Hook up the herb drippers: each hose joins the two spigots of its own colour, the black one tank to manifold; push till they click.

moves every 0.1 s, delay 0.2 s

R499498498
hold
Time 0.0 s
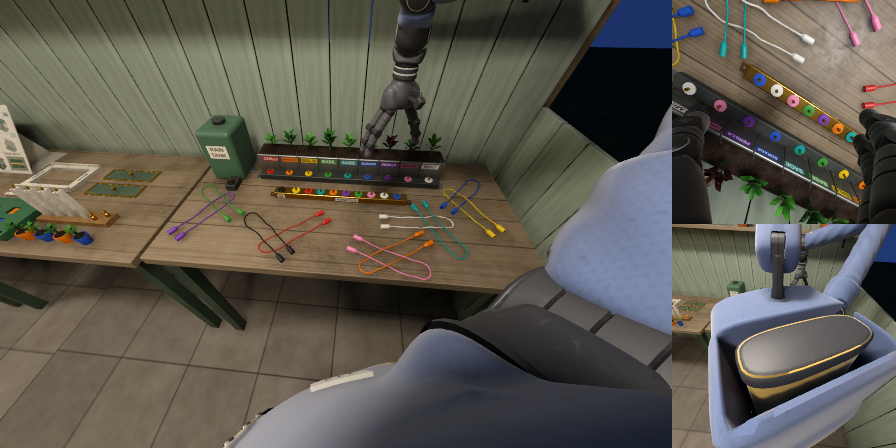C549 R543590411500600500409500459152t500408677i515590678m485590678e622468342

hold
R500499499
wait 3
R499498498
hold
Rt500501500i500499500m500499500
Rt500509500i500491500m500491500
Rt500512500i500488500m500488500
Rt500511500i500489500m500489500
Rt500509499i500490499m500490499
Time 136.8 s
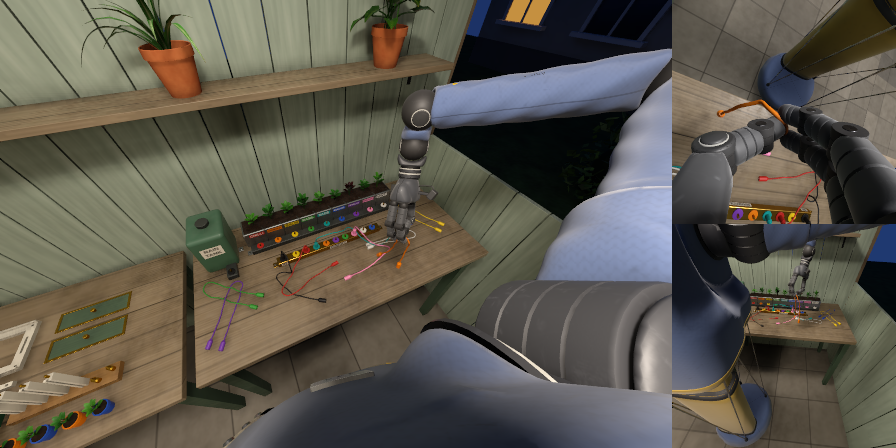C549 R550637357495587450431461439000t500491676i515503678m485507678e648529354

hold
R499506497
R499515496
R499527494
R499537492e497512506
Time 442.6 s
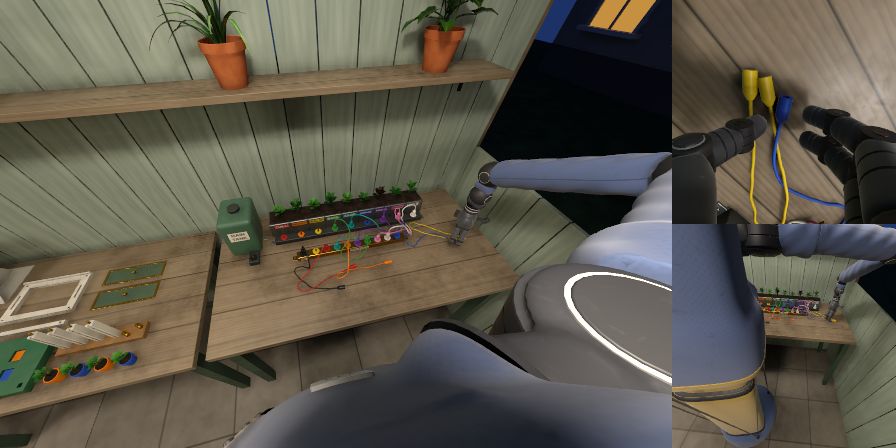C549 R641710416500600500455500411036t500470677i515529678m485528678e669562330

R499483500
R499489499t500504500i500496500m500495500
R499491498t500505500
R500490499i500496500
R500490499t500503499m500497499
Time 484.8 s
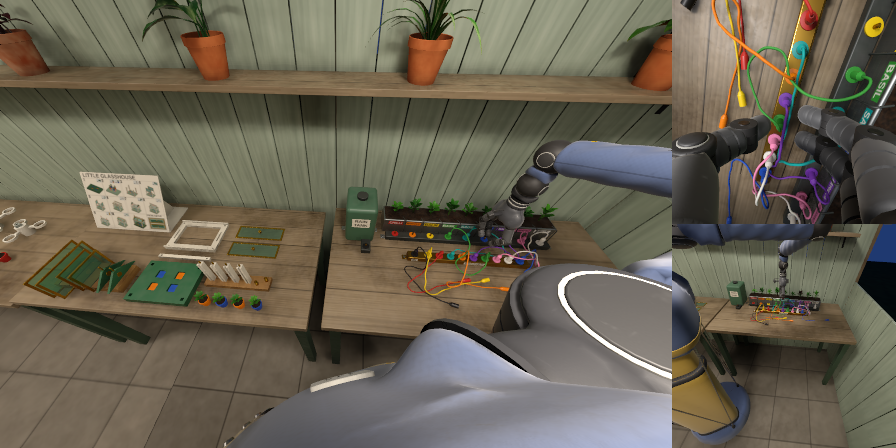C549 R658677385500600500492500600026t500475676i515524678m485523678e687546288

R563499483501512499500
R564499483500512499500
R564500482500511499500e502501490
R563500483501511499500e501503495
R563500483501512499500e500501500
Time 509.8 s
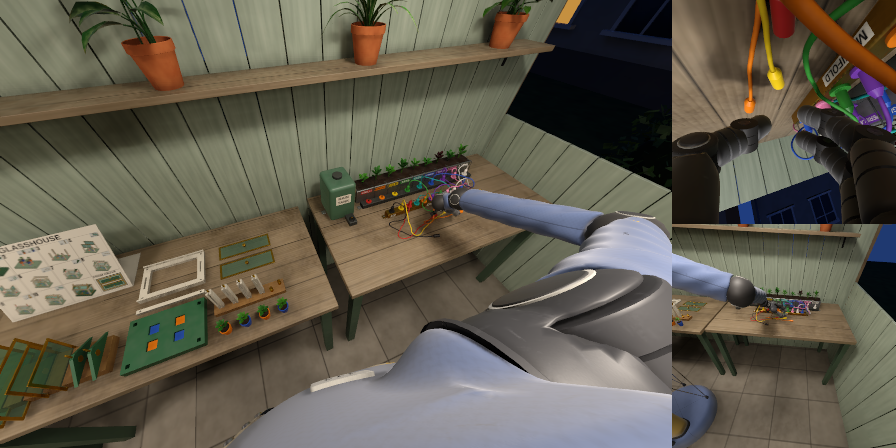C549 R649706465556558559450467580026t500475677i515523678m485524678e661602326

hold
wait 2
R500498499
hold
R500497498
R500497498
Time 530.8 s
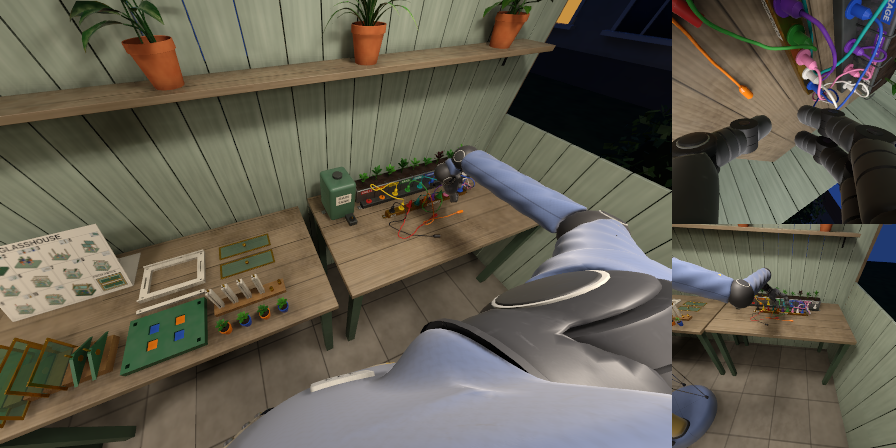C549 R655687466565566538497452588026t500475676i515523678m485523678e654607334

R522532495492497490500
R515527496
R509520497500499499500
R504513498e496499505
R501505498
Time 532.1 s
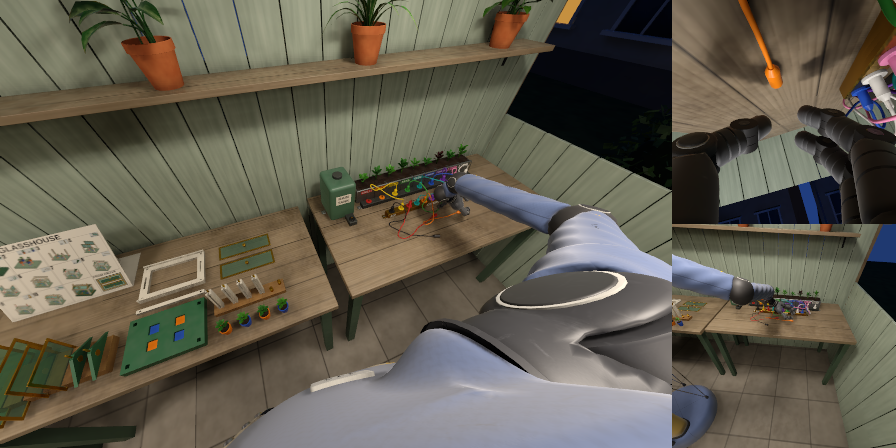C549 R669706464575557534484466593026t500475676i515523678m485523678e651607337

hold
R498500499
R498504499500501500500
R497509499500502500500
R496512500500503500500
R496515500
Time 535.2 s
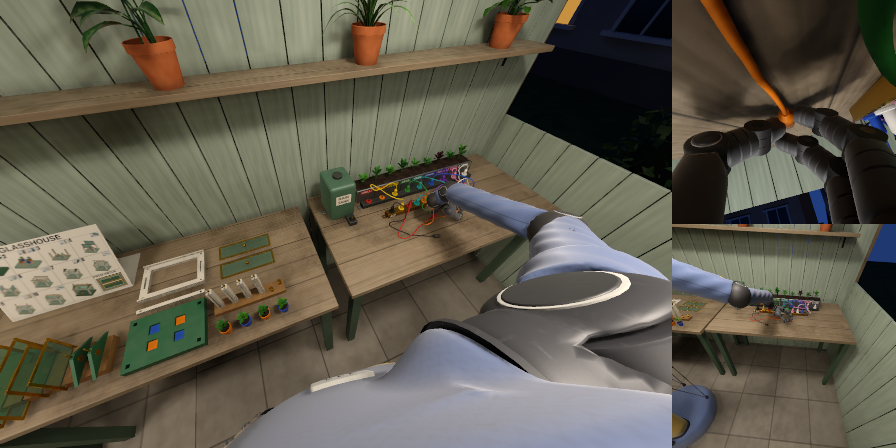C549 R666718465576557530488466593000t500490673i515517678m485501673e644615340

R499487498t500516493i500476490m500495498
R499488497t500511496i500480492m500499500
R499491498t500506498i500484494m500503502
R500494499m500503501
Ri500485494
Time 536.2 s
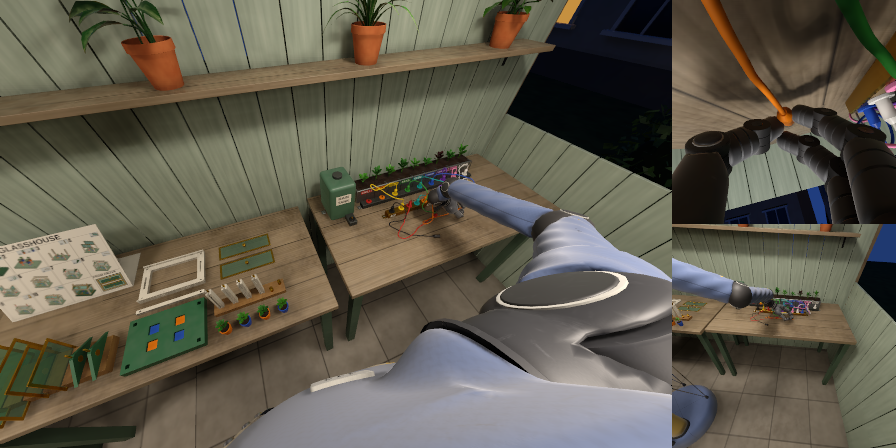C549 R666713465576557530488466593000t500488676i515516678m485503674e646613339

R507478495t500510496i500483494
R510468491e512486496
R507463486t500512495i500482493m500498499
R498463482t500515493i500479491m500495498
R486470477501501502500t500517491i500477490m500493497
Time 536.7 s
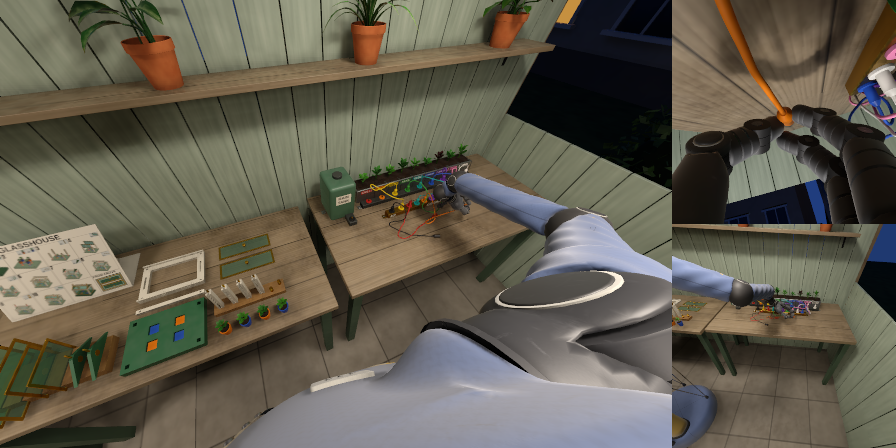C549 R670701461576557531488466593000t500489676i515516679m485503674e652607335

R476478474504502506500t500520490i500475489m500492496
R467483473509504512500t500522488i500473487m500491495e509504484
R460484474514507519500t500525487i500470486m500489494e513497482
R454483478516509526500e517487483
R448482483516510530500i500470485e518484483
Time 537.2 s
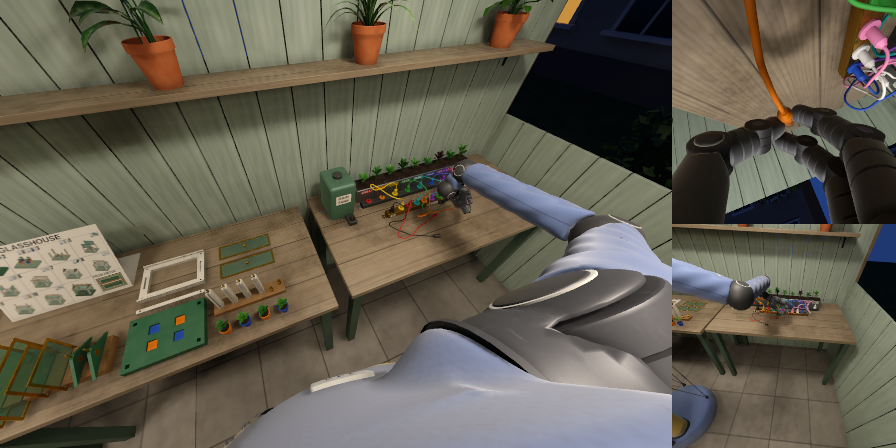C549 R655689449566566536499452588000t500490675i515516679m485500673e660606325

R442482489516512533500t500524487i500469485m500489494e516487483
R436481496515515538500e511495484
R432482502513516541500
R432484511509517542500
R433486519506518543500
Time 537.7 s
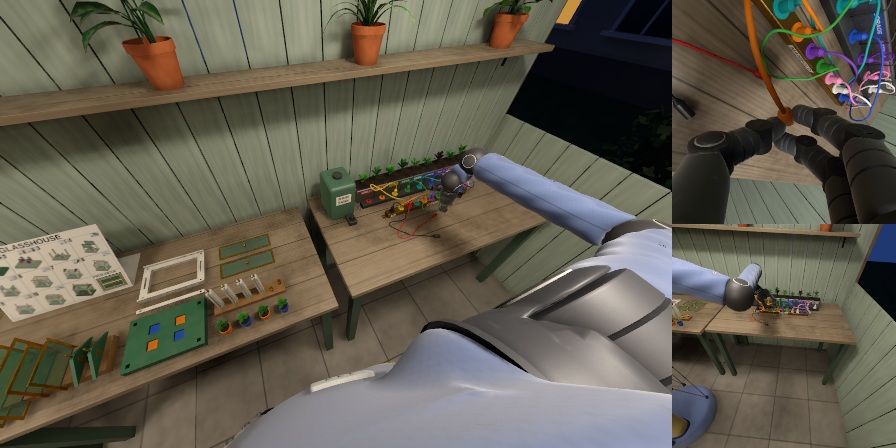C549 R623680445527584547553447565000t500490675i515517679m485500673e667602317

R436489529503518544500
R440492534500516542500
R447494535497514535500
R455495532497511527500
R463496526498506517500
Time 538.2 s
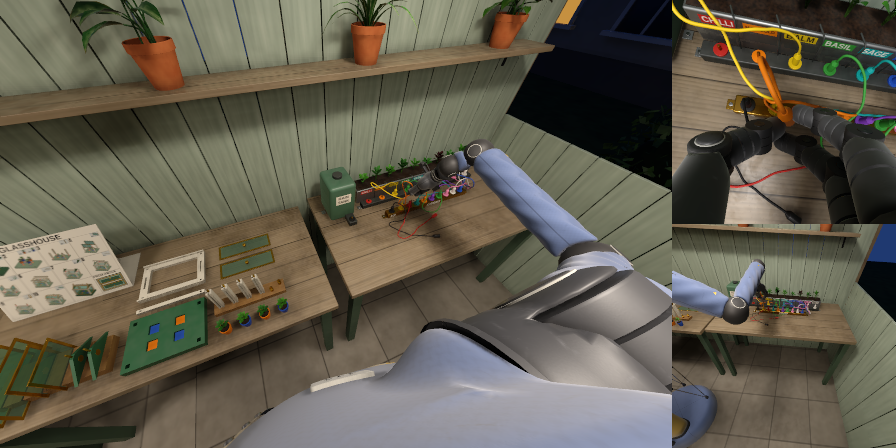C549 R589675460477585548592503540000t500490675i515517679m485500673e652625321

R472496519499502508500
R481495512t500520489i500471486m500492496
R488497506t500515493i500475489m500496498
R494498502t500510496i500479491m500499500
Rt500508497i500480492m500501501
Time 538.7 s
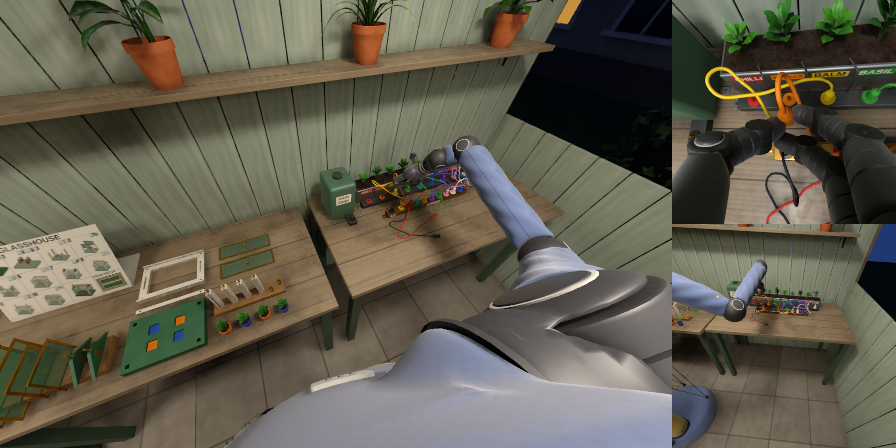C549 R576674470466582547592519534000t500490675i515517679m485500673e641630330

R500497499501500500500
Ri500481492
R498498500
R495498505
R492497512
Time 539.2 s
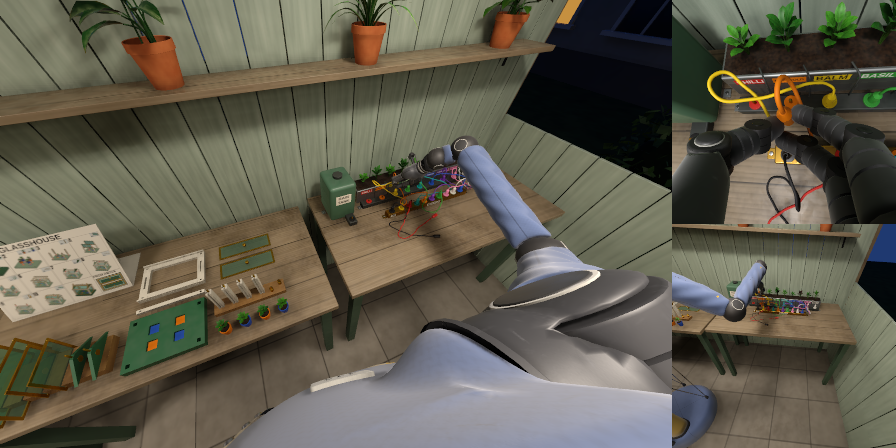C549 R575674471466581547592519534000t500489676i515516679m485501675e640631330

R487496522
R483497527
R483501525t500515493i500482494m500497499
R487506520t500518491i500480492m500495497
R492517511t500520489i500477491m500493496
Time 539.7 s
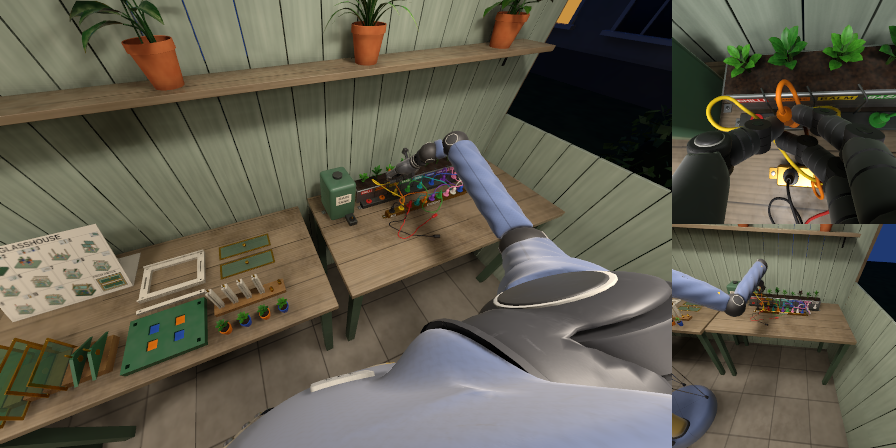C549 R568675482466581547592519534000t500489676i515516679m485501675e630630341

R497527503t500523488i500474489m500490495
R499537498t500524487i500473488m500490495
R500540497t500518491i500477491m500494498e495513492
R500535497t500513494i500480493m500498499e496510494
R500527497t500516492i500478491m500496498
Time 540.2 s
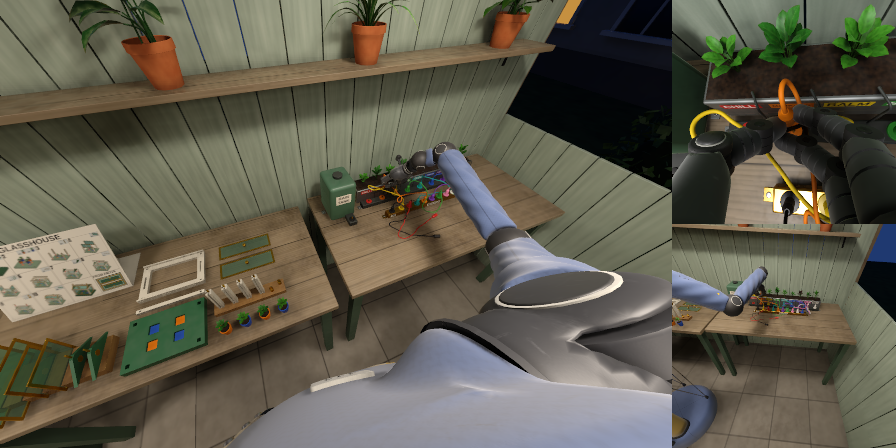C549 R566691486466581547592519534000t500491675i515517680m485500674e626635340

R499517498t500514493i500480492m500497498
R500509498t500511495i500482493m500499500
R500503498
hold
Rm500498499
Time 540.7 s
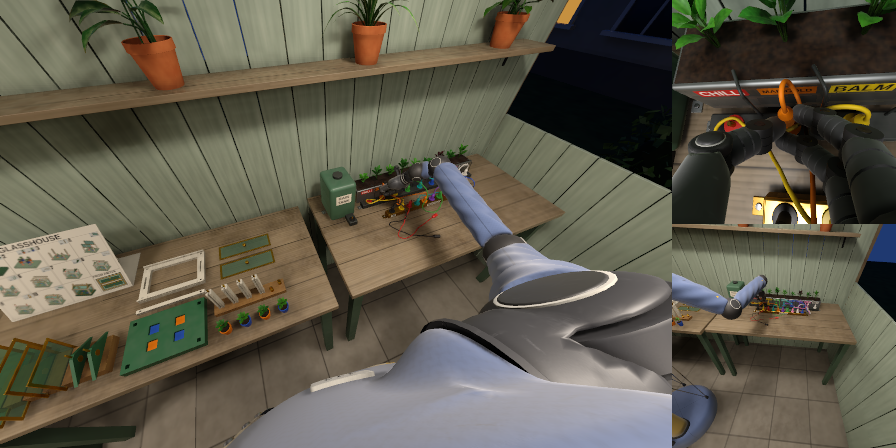C549 R567701486466581547592519534000t500490676i515517680m485501675e625638338

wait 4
R500498499
hold
hold
R499499498501499501500
R500500497503499501500t500515493i500480492m500496498
R500501497504498501500i500479492
R500502497505496501500t500517491i500478491m500494497
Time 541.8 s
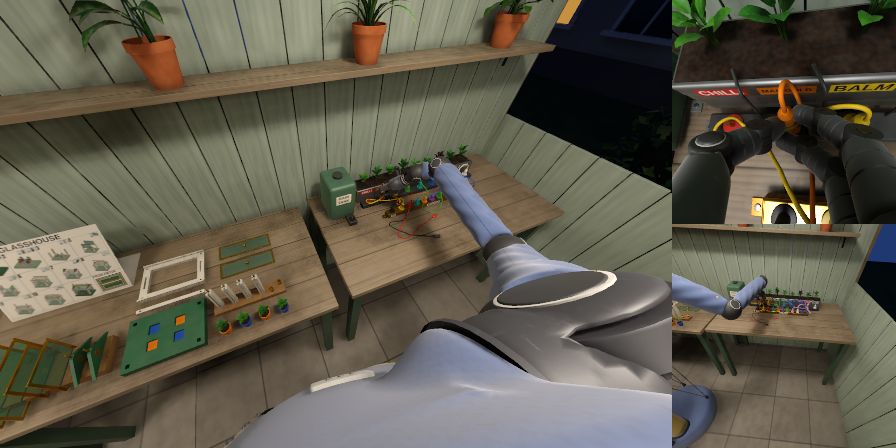C549 R567702485465580549592519535000t500490676i515517680m485501674e625639337

R500502497504497500500t500515493i500479492m500496498
R499502497502498500500t500517492i500478491m500494498
R499501499t500515492i500479491m500496498
R499503499
R499504499501500500500
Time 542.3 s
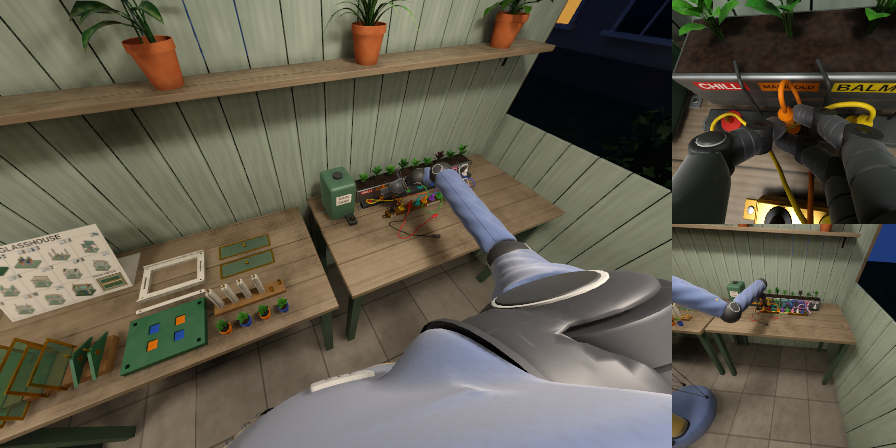C549 R567703485462577551590517541000t500491676i515517680m485501674e627640334

R499504499
R499504499
R499505499
R499507499t500517492i500477491m500494498
R499510499t500521489i500475489m500492496
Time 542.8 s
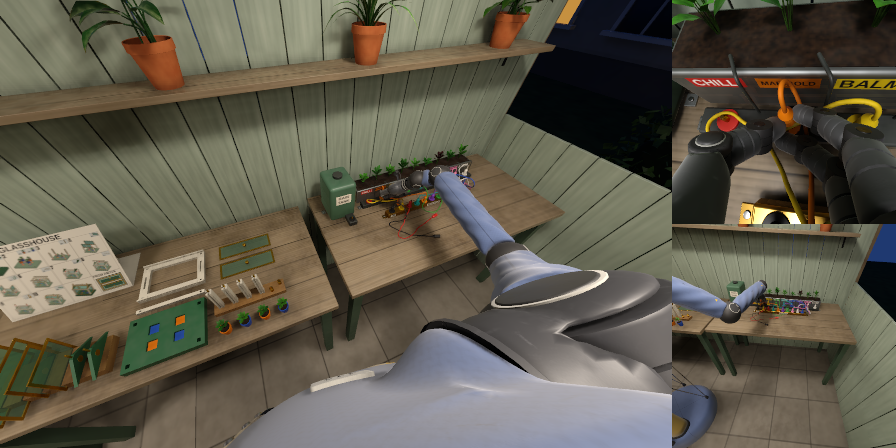C549 R566706486462577552590517541000t500491675i515517680m485501674e626642334

R499512500t500524487i500472488m500489495
R498513500t500527484i500469485m500487492
R498513500t500530482i500467484m500484491
R499513500t500533479i500464482m500482489
R499513500m500483490
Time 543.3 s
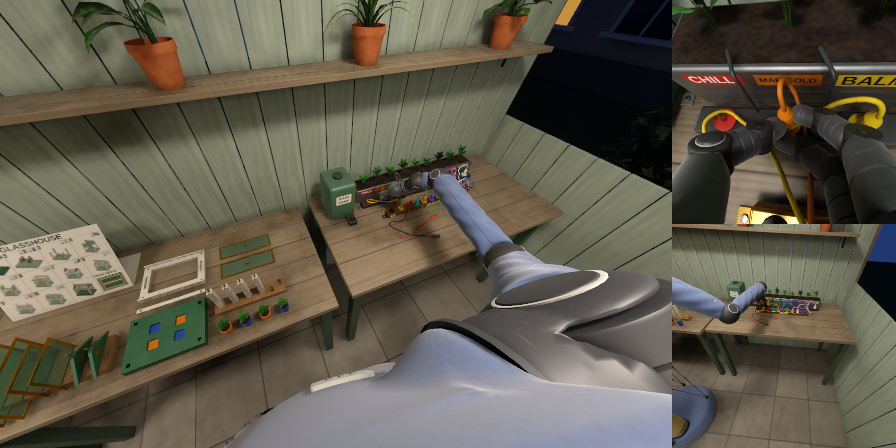C549 R567708487462576553590517541000t500491674i515517679m485499673e625643335

hold
Rt500532480
hold
Rt500531480i500465483m500484491
R499505499t500521488i500474488m500493496
R500501498t500501498i500492495m500511502
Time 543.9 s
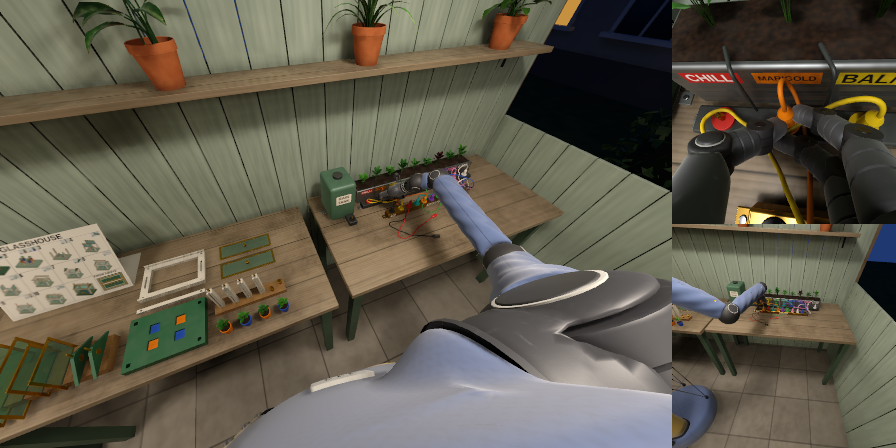C549 R567709487462576552590517541000t500492674i515516679m485499673e625643335

R500499498t500485502i500505498m500523505
R500498498t500483503i500507499m500526506
R499497498t500482504i500507500m500528507
Rt500492501i500506500m500528507
Rt500499500m500527506
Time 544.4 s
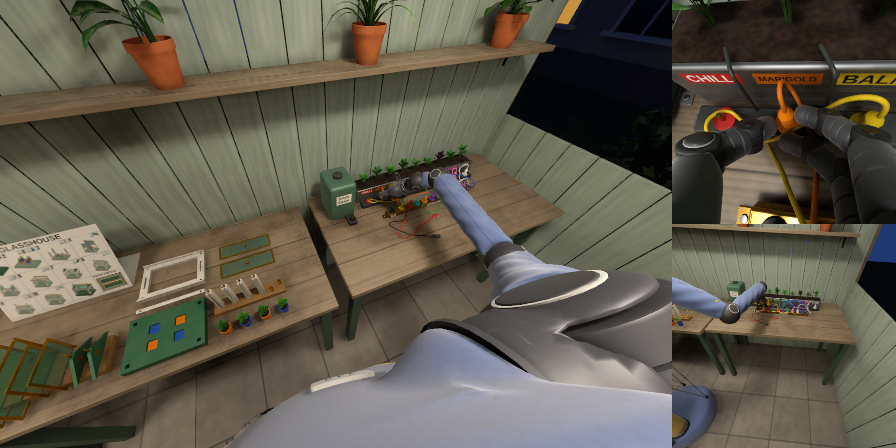C549 R566708485462577552590517541018t500476677i515523678m485510673e626642334

R502500498m500526506
R503496495m500519504
R505492489i500499500
R509484480i500498500m500509502
R512475473i500497500m500501501e525492482
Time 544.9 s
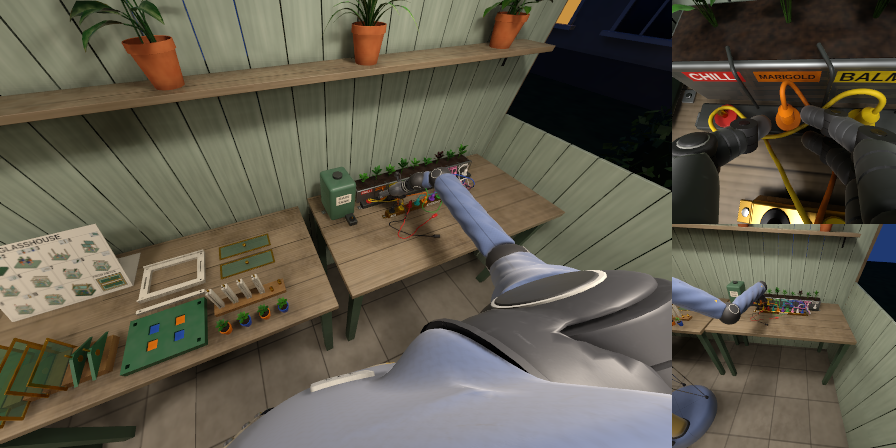C549 R568707483462577551590517541034t500475677i515527678m485536680e628642331

R513466468m500496500e529488481
R513460468m500493499e529486482
R510457474m500491498e524484488
R506457482m500490498
R504462488m500491498
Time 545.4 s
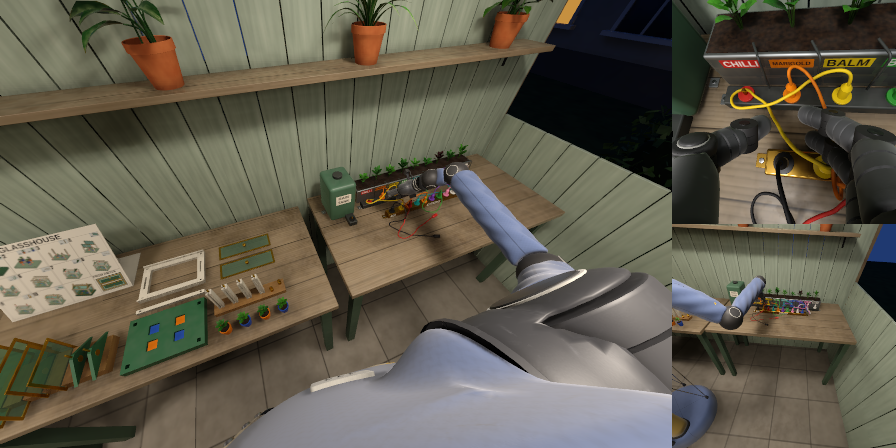C549 R574689468463577552590516540031t500475677i515524678m485532680e643636321

R503470491
R502478494
R501484495
hold
hold
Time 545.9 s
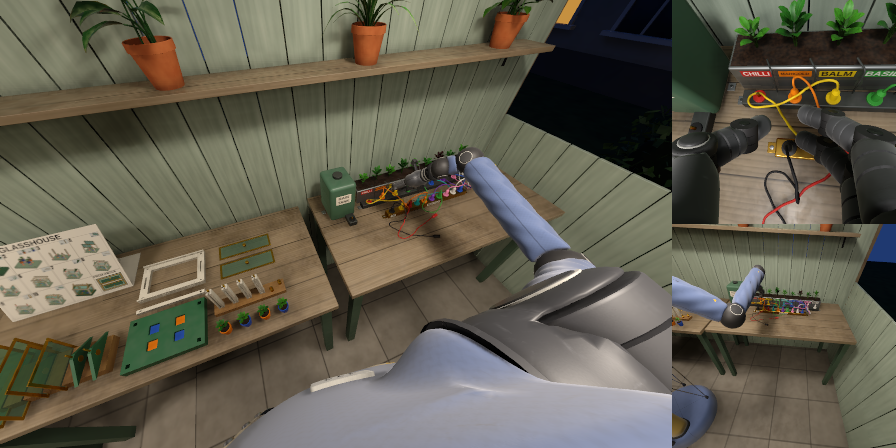C549 R576675464462577552590517541027t500475677i515524678m485524678e649630320

R499498499
hold
Rt500503500i500497500m500497500
R495500500t500507498i500496499m500495499
R490502501501499499500t500502500i500498500m500498500
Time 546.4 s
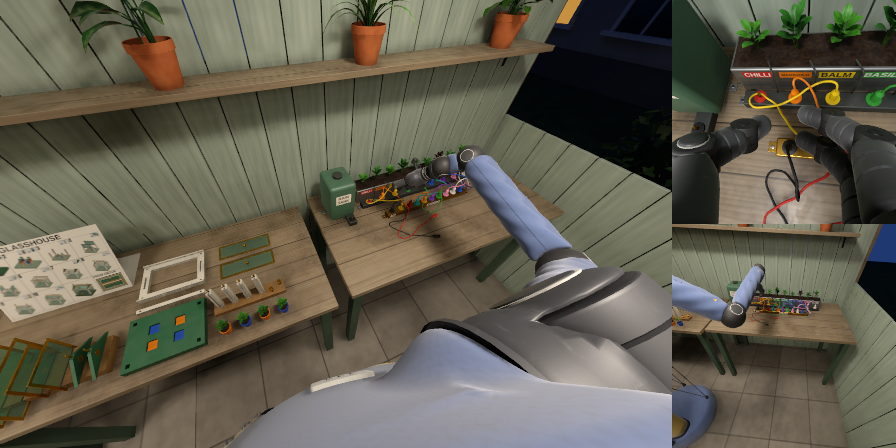C549 R576674464462577552590517541026t500475677i515523678m485523678e649630320

R488503502503492494500t500507498i500495499m500495499
R489502502506484488500t500498501i500500501m500500501
R491500503509475482500
R491501502512467477500
R492500501512463475500i500501500m500501500
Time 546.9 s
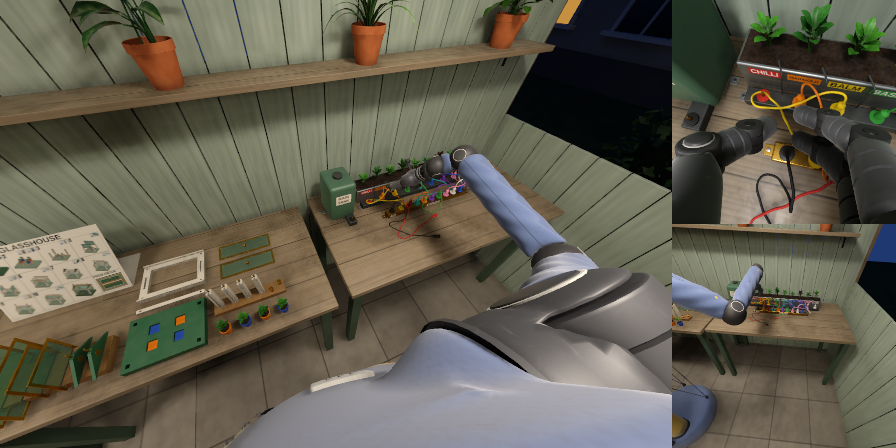C549 R571677466464579550579497561018t500479676i515520678m485520678e647627325

R492500501512462475500
R492500501512462476500
R492501501511461476500
R493501501510461476500
R493501502510460477500
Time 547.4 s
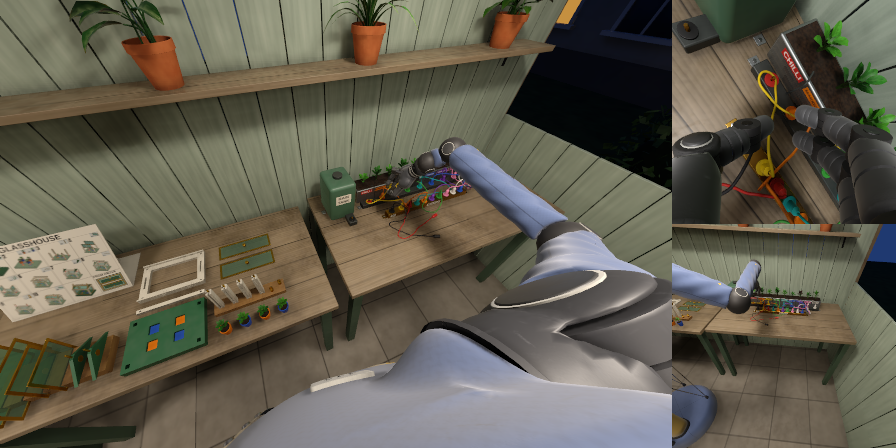C549 R566679467469584544508456589021t500478677i515521678m485521678e648616335

R492501501509460478500
R492501501509460478500
R493501501508460479500
R493502501508459479500
R492502501507458479500
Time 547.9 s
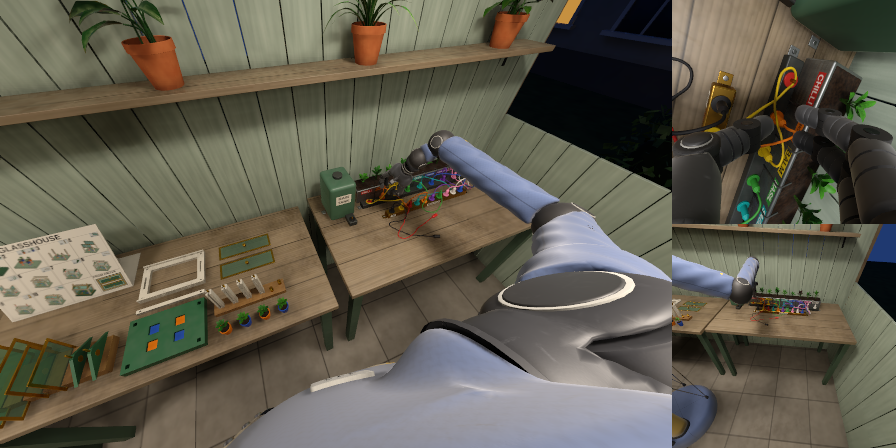C549 R563681468474589538429456555021t500478677i515521678m485521678e644609344

R492502501507458480500
R492501501506457481500
R493502501505457481500
R493502502505457482500
R493502501505457483500
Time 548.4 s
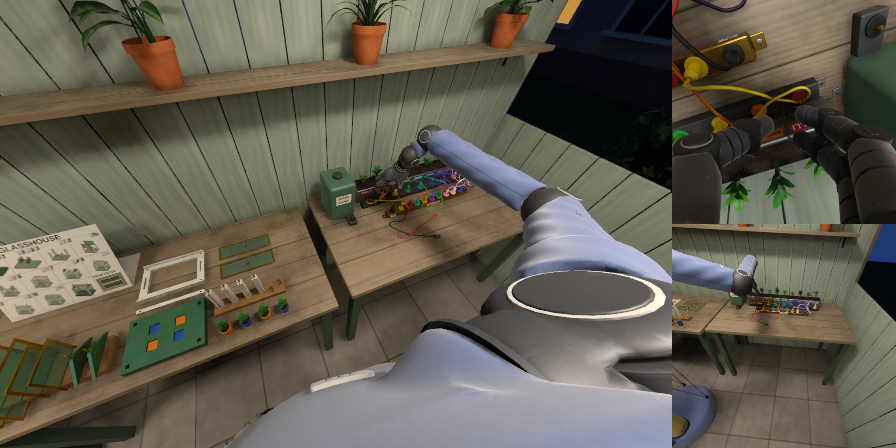C549 R559683469480593532404487477021t500478677i515521678m485521678e638604352

R494502501504457483500
R493502501504456484500
R492503501503455485500
R493503501503455485500
R494503501502456485500
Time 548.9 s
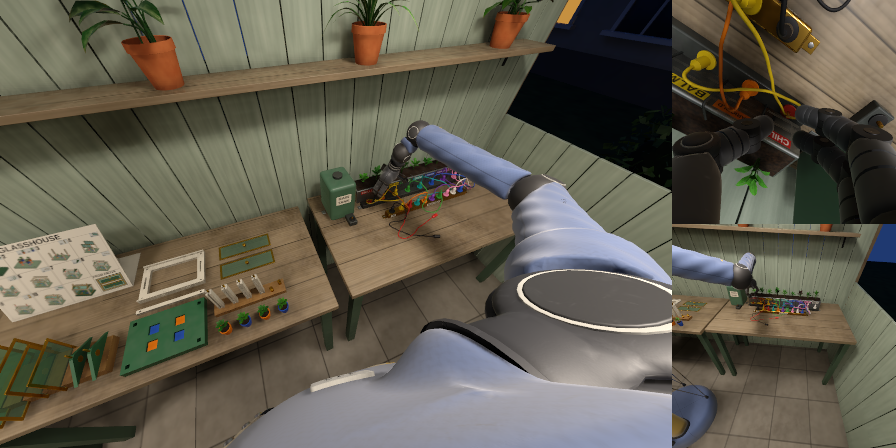C549 R556686470486596525455516412021t500478677i515521678m485521678e631600360

R493504501501457486500
R492505501501461489500
R492506501501470491500
R491509501500482495500
R489512502500493498500
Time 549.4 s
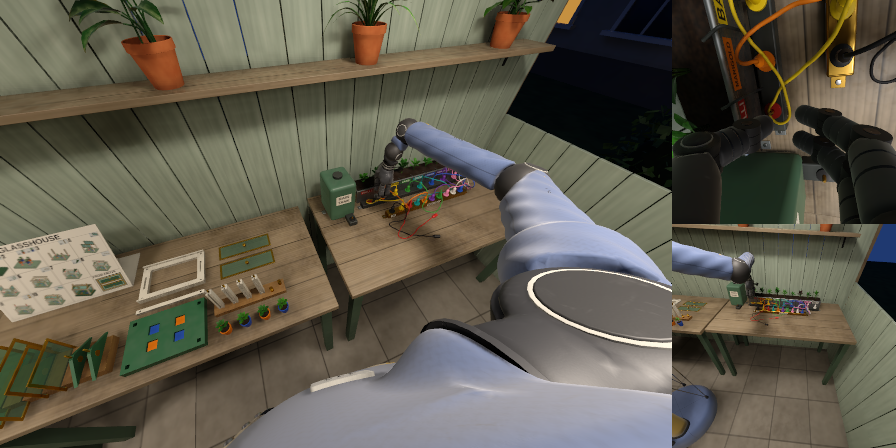C549 R552690472491598520530522407021t500478677i515521678m485521678e623596367

R491511502
R492507500
R496503499
hold
hold
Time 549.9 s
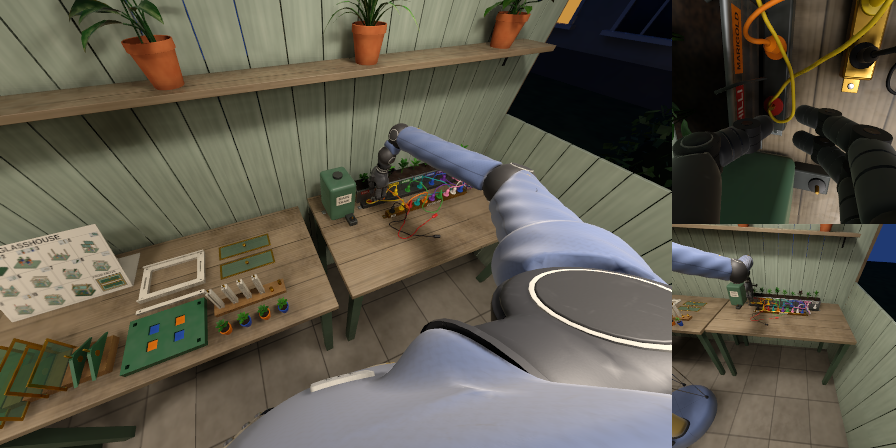C549 R548695473492598519537521409021t500478677i515521678m485521678e618599369

hold
R499503499
R499510500
R499518500
R499523500
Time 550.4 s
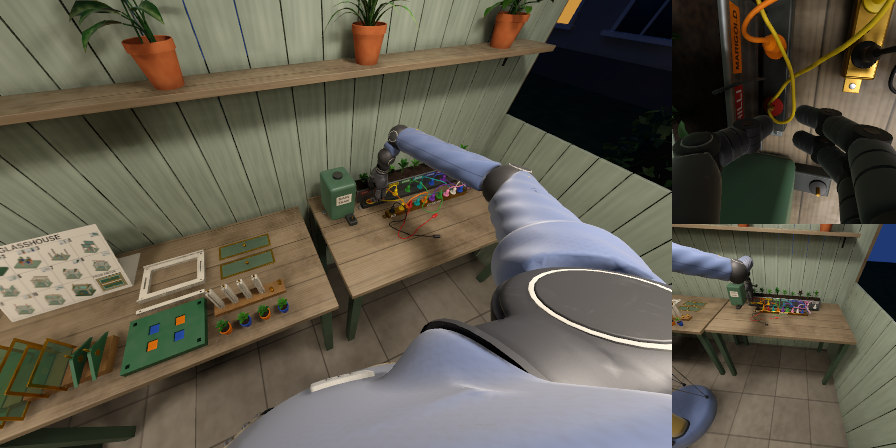C549 R548698473492598519536521409021t500478677i515521678m485521678e618600369

R499524500
R499521499
R499515499
R500514497t500502501i500496500m500495500
R500515497i500495500m500494500
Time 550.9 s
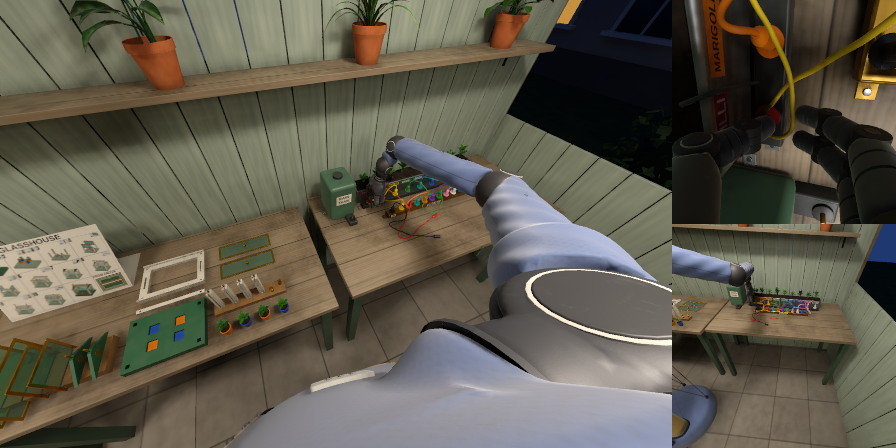C549 R548708475491597521536522409019t500479675i515521678m485521678e615604369

Ri500495500
Ri500495500m500494500
Ri500495500m500494500
Rt500501502i500495500m500494500
Rt500497502i500495500m500494500
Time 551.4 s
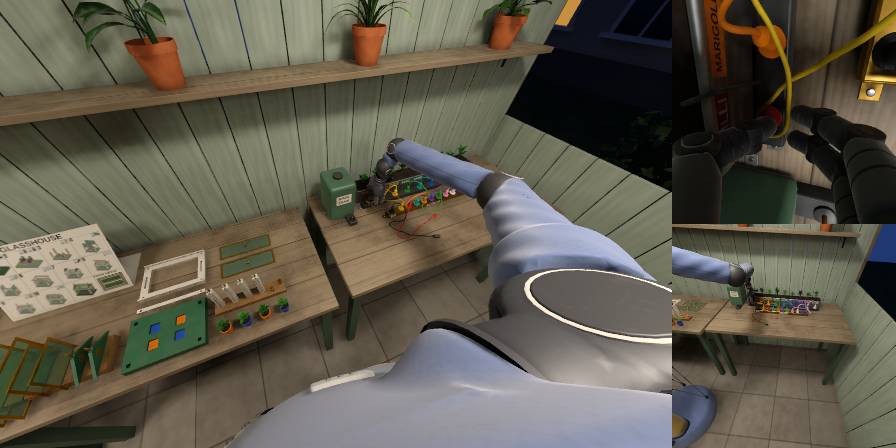C549 R548708476491597523536524410011t500481675i515515678m485513679e616605369

Ri500495500m500494500
Ri500495500m500494500
Rt500496502i500494500m500495500
Ri500494500
Rt500498501i500498499m500498499
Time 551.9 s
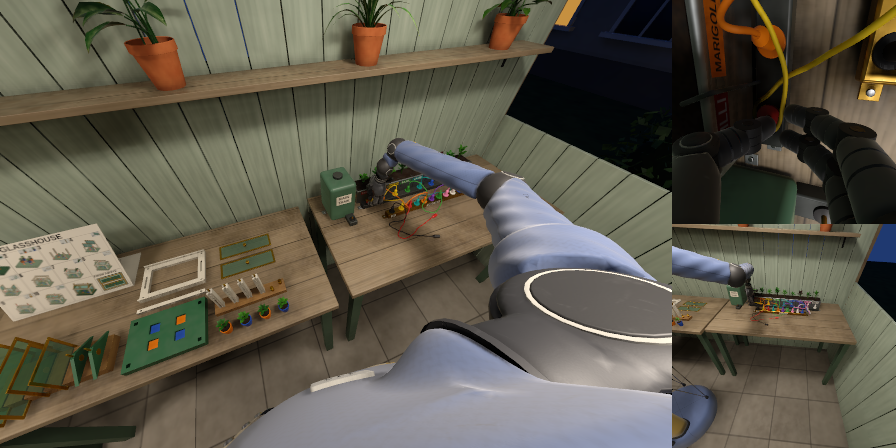C549 R548708476490597523536525410004t500480675i515508679m485505679e616605369

Rt500504500i500495497m500494497
Rt500511497i500491494m500489494
Rt500516495i500488493m500486493
Ri500490495m500490495
Rm500494497
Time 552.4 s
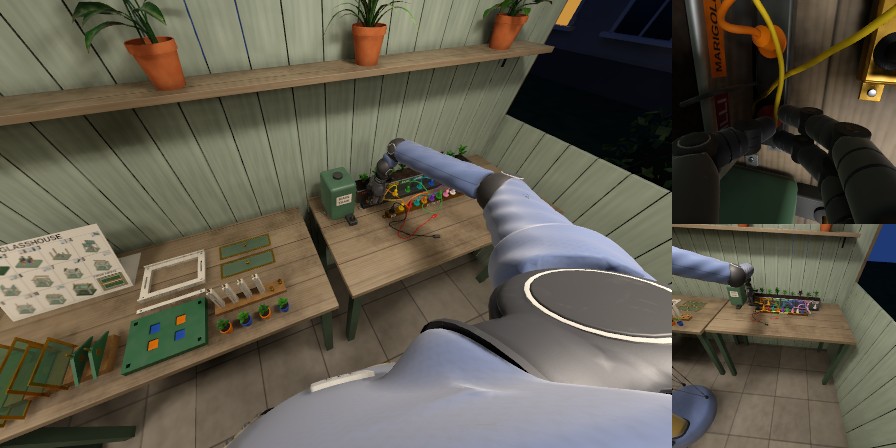C549 R548708476490597523536525410000t500481673i515501675m485495674e616605369

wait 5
R501511494
R501507494
R501500494
R501489493
R500475494t500512496i500492496
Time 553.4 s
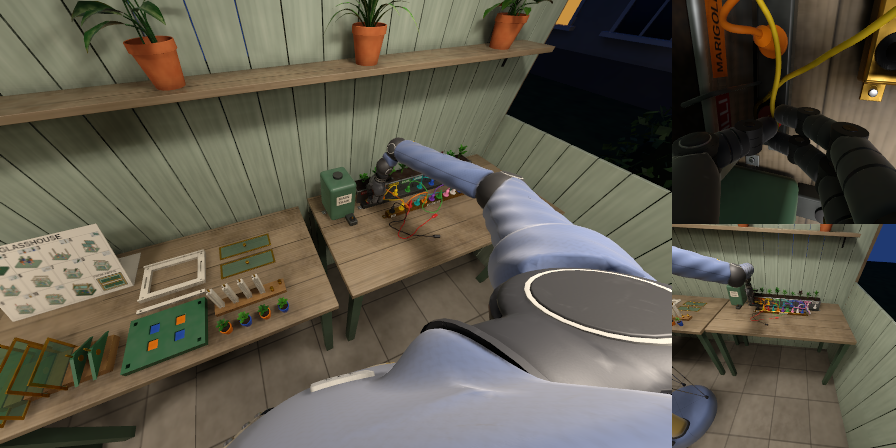C549 R548708476491597522536524410000t500483673i515499675m485494674e616605368

R501473489i500491496
R501481483t500511496
R502494481t500512495
R502507483i500490495
R501520488
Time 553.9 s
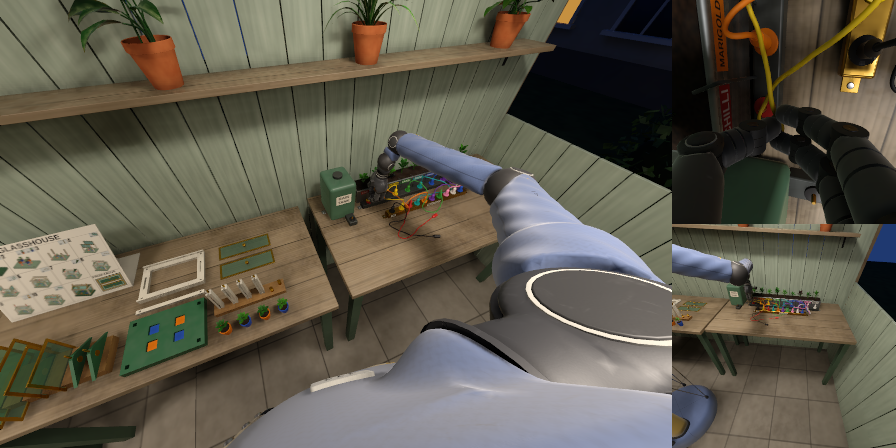C549 R549700469492598520536522409000t500486674i515501676m485495675e622601366

R500526494
R499527497m500493496
R499524497
R499517498
R499509498
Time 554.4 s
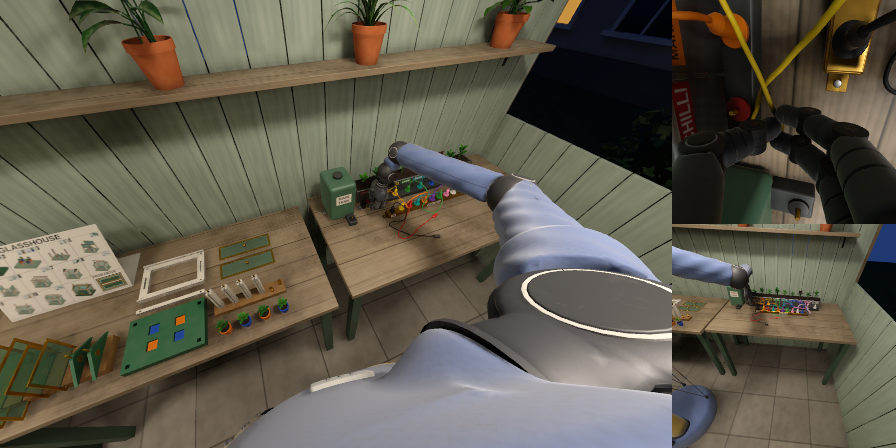C549 R549712465492598519536521409000t500486674i515501676m485495674e621606364

R499504498
hold
hold
hold
Rt500510496i500492496m500497498
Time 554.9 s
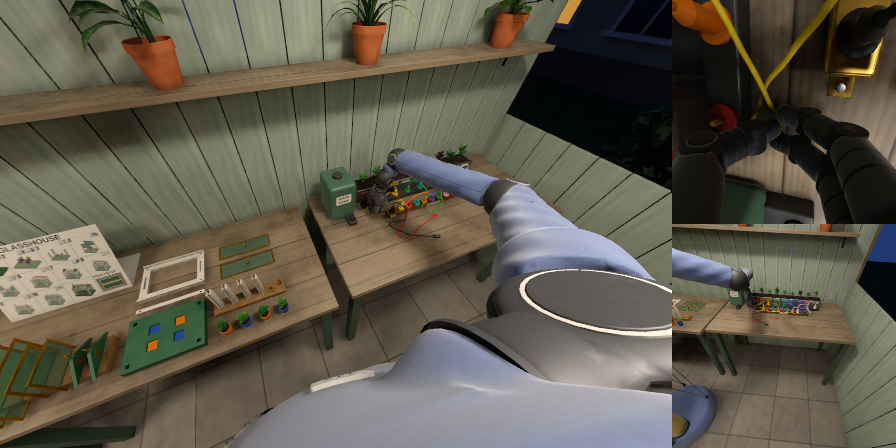C549 R549717465492598519536521409000t500486674i515501676m485495674e620607364

Rt500502499i500504499m500509501
Rt500493502i500517501m500522503
Rt500490503i500521502m500526504
Rt500489503i500521503
Rt500494502i500511502
Ri500504500
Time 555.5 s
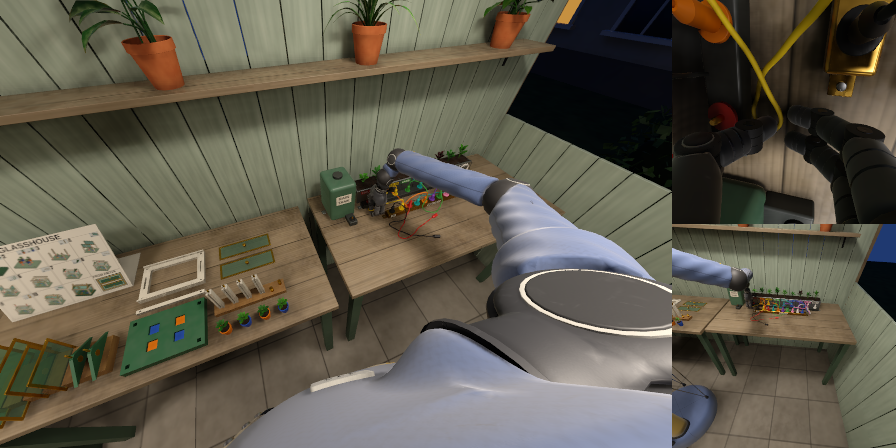C549 R549717465492598519536521409019t500478676i515519677m485518678e620607364

hold
Rt500501500
Rm500501500
Ri500499501
Rm500502500
hold
Rm500501500
R500494498
R500488498
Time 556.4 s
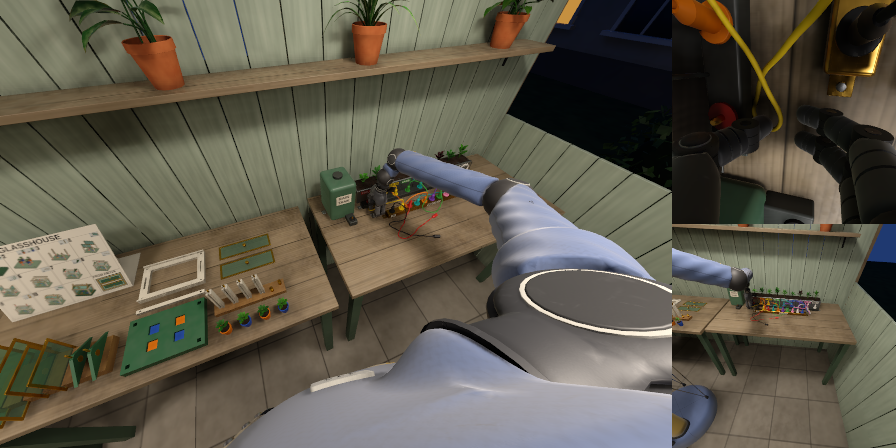C549 R549717465492598519536521409024t500476677i515522678m485523678e620607364

R500478497
R500466495
R501458494
R501455494
R501459495
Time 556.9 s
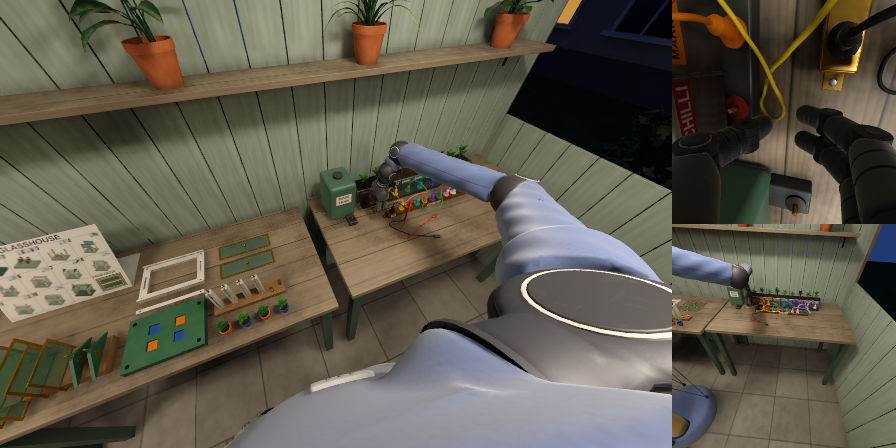C549 R550703463492598520536522409024t500476677i515522679m485523678e625602363

R500464496e504484504
R500471496e503482505
R500480496e502485504
R500489497e500491503
hold
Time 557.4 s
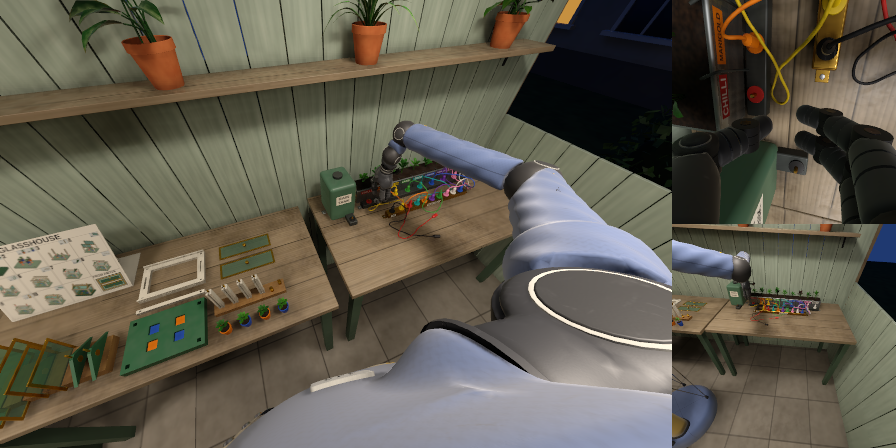C549 R550686462492598520536521409024t500476677i515522679m485523678e629592364

hold
R499498499
hold
R503497498t500499500i500501500
R511497497
R520497497501505500500
